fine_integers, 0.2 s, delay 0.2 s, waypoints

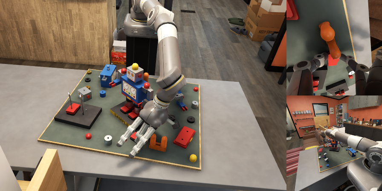R 844 52 44, 8 -29 -95, 81 -53 23, 33, tips 0 -31 176, 30 124 157, 0 26 178, -30 123 158. Base. Camera 1499 43 752, -80 -1 -60, -4 100 5
84390,5151,4366,25160,13184,-946,3325,0,-3081,17572,3035,12450,15722,0,2574,17783,-3034,12333,15782,0,0,0

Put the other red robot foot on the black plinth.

85007,4778,4166,25412,12950,-470,1584,0,-2525,17470,3034,11256,16646,0,1933,17608,-3034,11123,16742,23,0,-12
